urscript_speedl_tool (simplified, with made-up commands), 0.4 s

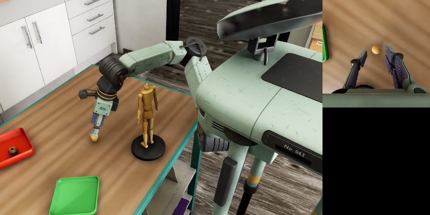R -226 670 735, -34 94 -2, -5 0 100, 49. Base. Camera 741, 1 62 78, 100 -1 0

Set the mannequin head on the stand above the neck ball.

speedl(in_tool([-0.001, 0.001, 0.039, 0.00, 0.00, 0.00]), a=5)
rq_move(171)
set_base([0.000, 0.000, 0.000])
